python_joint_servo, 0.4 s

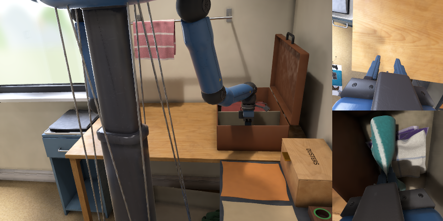R joints 20 13 70 -6 -92 -120, 440 -369 826, -18 -4 -98, 97 17 -19, 8. L joints 32 -14 128 5 -102 -19, 341 358 982, 20 4 -98, 20 -98 1, 41. Torso joints 804. Base. Camera -895 -507 1516, 85 37 -38, 37 -93 -8
right.servo_j([0.348, 0.225, 1.216, -0.097, -1.603, -2.091])
right.gripper.move(0.008)
left.servo_j([0.558, -0.244, 2.226, 0.079, -1.788, -0.326])
left.gripper.move(0.041)
torso.move(0.804)
base.move(0.000, 0.000, 0.000)

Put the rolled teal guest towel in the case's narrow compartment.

right.servo_j([0.345, 0.243, 1.157, -0.112, -1.593, -2.085])
right.gripper.move(0.006)
